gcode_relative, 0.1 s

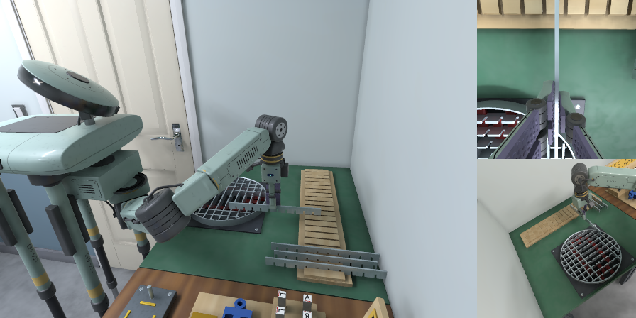R 694 59 964, 1 -1 -100, 1 -100 1, 4. Base. Camera 786 -651 1444, -24 88 -41, 97 23 -7

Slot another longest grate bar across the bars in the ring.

G91 G1 X-21.6 Y13.6 Z-0.2 A0.0 B0.0 C0.0 S0.0
